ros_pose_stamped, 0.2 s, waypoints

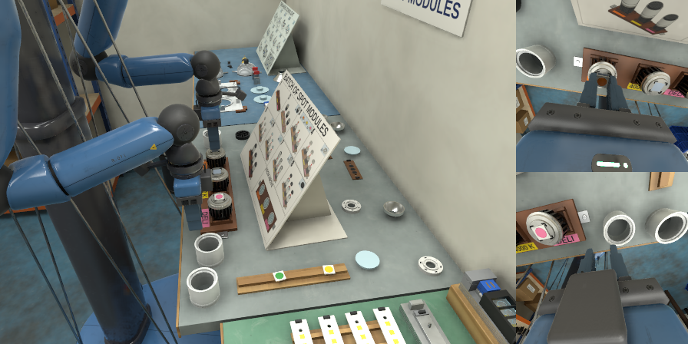R 224 -115 88, 0 0 -100, 24 -97 0, 30. L 198 210 92, 0 0 -100, 25 -97 0, 21. Base. Camera 445 -697 605, -11 82 -56, 99 11 -4
right_pose: {position: {x: 0.2243, y: -0.1153, z: 0.0877}, orientation: {x: 0.993, y: 0.121, z: 0.000, w: 0.000}}
right_gripper: {position: 0.0302}
left_pose: {position: {x: 0.1979, y: 0.2100, z: 0.0917}, orientation: {x: -0.992, y: -0.124, z: 0.001, w: 0.001}}
left_gripper: {position: 0.0212}
base: {forward: 0.0000, left: 0.0000, turn_left: 0.000}

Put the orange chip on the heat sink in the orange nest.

right_pose: {position: {x: 0.2240, y: -0.1154, z: 0.0872}, orientation: {x: 0.993, y: 0.121, z: -0.001, w: 0.001}}
left_pose: {position: {x: 0.1981, y: 0.2098, z: 0.0802}, orientation: {x: -0.992, y: -0.123, z: 0.000, w: 0.001}}
left_gripper: {position: 0.0172}
base: {forward: 0.0002, left: 0.0001, turn_left: -0.001}
